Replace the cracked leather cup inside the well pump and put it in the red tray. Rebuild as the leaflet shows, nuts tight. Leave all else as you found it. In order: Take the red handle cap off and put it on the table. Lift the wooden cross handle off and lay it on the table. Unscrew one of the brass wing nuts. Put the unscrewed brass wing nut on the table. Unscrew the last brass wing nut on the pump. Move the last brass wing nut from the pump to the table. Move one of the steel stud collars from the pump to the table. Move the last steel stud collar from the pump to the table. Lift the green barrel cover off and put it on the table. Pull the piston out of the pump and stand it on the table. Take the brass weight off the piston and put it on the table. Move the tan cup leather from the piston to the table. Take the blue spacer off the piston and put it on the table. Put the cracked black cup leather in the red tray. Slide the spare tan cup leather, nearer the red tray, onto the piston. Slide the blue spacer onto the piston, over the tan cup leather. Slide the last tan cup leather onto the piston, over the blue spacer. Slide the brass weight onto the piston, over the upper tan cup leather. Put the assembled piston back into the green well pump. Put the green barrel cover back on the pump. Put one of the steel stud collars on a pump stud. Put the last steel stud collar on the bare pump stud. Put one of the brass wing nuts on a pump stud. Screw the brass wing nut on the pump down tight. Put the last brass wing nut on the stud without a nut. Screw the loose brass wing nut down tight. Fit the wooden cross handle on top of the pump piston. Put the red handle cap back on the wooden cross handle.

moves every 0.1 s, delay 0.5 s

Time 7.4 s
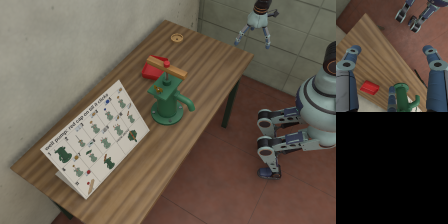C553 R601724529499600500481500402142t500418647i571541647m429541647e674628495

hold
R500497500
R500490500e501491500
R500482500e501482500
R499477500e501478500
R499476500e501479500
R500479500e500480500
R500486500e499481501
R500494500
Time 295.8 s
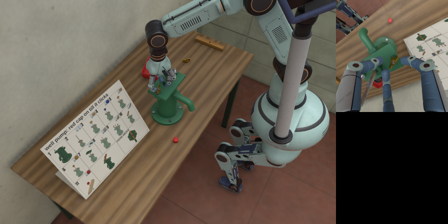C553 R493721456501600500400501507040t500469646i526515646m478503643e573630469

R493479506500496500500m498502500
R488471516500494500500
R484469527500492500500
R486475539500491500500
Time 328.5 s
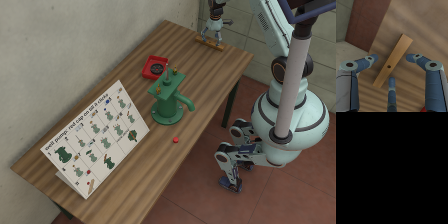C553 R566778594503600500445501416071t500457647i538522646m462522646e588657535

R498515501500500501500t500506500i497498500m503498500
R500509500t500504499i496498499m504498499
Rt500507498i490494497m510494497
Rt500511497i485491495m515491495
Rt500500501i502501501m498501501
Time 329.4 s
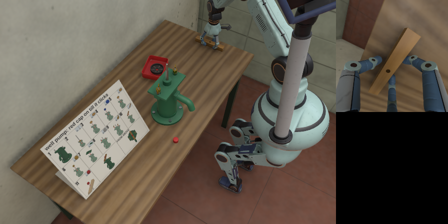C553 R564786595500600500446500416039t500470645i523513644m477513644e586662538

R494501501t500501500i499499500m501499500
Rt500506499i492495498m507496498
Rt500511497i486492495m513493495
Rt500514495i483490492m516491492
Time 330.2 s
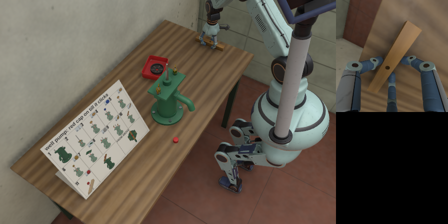C553 R562786595500600500446500416038t500470646i523513646m479512646e585663538

Ri497492498m503490497
hold
Ri498492498m503489497
hold
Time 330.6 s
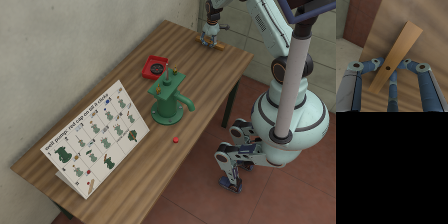C553 R562786595500600500446500416026t500472646i514511643m487511643e585663538

hold
R500489500t500514495i499491498m502489497
R499476499
R498465493500499500500
R495457486
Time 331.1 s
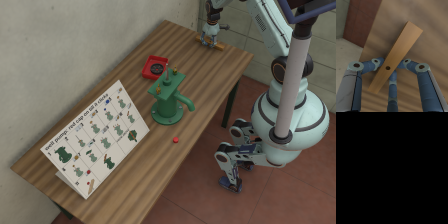C553 R562786595500600500446500416026t500472646i514511643m487510644e585663538

R492456478i500492498m501488497
R489458471500500499500
R487463467t500514495i493494496m508493495
R486465464
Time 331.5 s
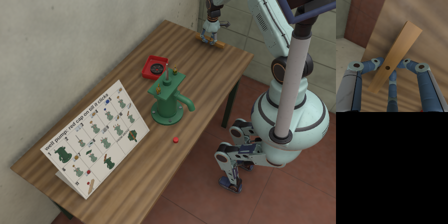C553 R561775593500600501447501415026t500471646i515510643m487510644e587656534

R485467461500500500500
R484469461
R482471460500500499500
R482473460
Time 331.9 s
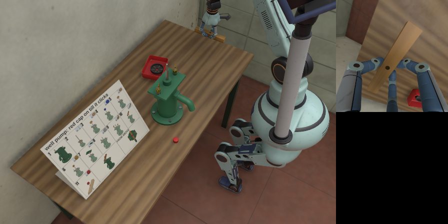C553 R557759582501600501447502415026t500471646i514510643m487510644e588642521

R482474459
R481474459500500500500
R480475458
R480477458m505491496
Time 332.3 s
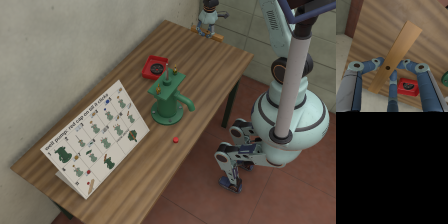C553 R550745565501600502447503415025t500472646i513510643m488511643e590631506

R479477457500499500500
R479477458
R479478458
R479479458
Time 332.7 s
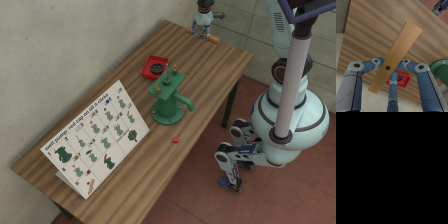C553 R542734547501600503447503415024t500472646i513510643m488511643e593624494

R478479458500500499500
R477479457
R476480457
R476481457
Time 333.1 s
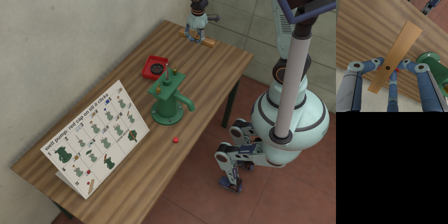C553 R533723528501600504447504415024t500472646i513510643m488511643e597621485

R477482458500500500500i496492496m504490496
R476482458
R476482458
R476482458
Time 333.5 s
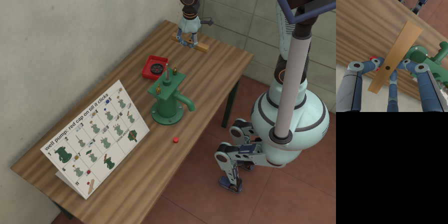C553 R523714509502600505447505415024t500472646i513510643m488511643e597620480

R475482457500500500500i495494497m507493496
R476484459
R479486463
R482489470500499500500
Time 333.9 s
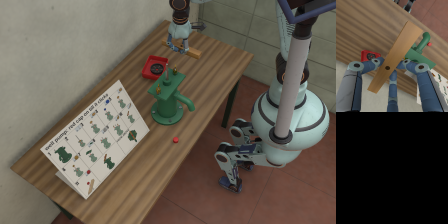C553 R512706490503600505447506415024t500471646i513510643m488510643e594620477

R488493481
R493496489m505491496
hold
R499500499
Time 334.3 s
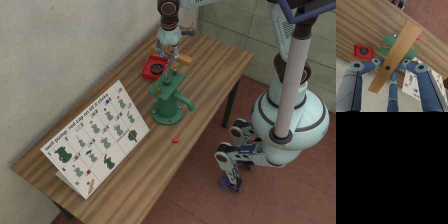C553 R502699472503600506447506415024t500472646i513511643m489511643e586623473

R500500500
hold
hold
R501506505500501500500
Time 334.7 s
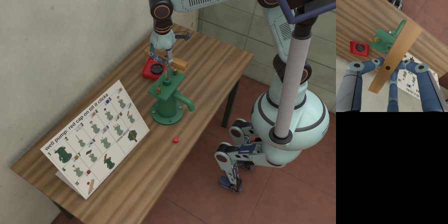C553 R499697466503600506448506415024t500472646i513511643m489511643e582625472

R503512509500502499500
R503514508
R502513505501501499500
R501508503m504491496
R500502501
hold
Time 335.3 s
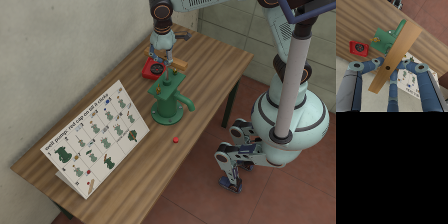C553 R499698467503600506447506415024t500472646i513511643m489511643e582625472

hold
R500501500
R500503500
R500505500
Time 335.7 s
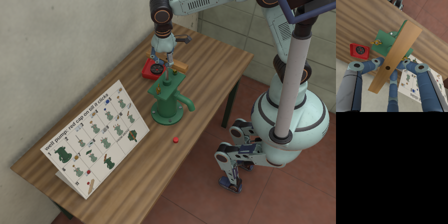C553 R500703469505600506446508416024t500472646i512511643m489511643e582625472

R500506500
R500505500
R500505500m504490496
R500505500
R500505500
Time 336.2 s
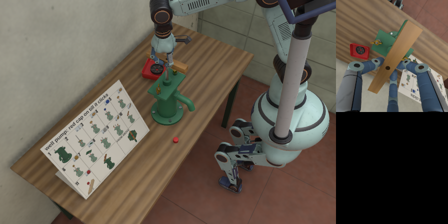C553 R500704469505600506446508416024t500472646i512511643m489511643e582625472

R500505500
R500505500
R500505500
R500505500
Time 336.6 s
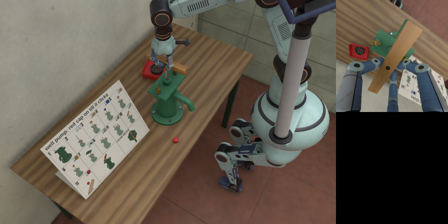C553 R500706469505600506446508416024t500472646i512511643m489511643e581626472

R500505500i496492497
R500506500
R500506500
R500505500
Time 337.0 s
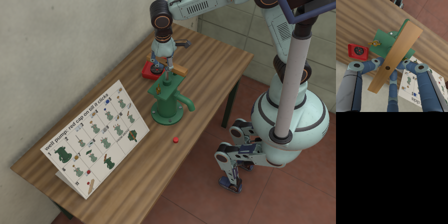C553 R500709469505600506446508416024t500472646i512511643m489511643e581626472

R500504500
hold
hold
Rm503489496
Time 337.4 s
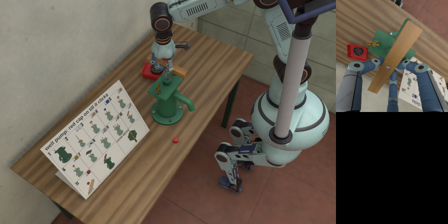C553 R500711469504600506446508416024t500472646i512510643m489510643e580626473

hold
Rt500507498i498496498m502495498
Rt500501500i501500500m501500500
Rt500498500i502501500m498501500
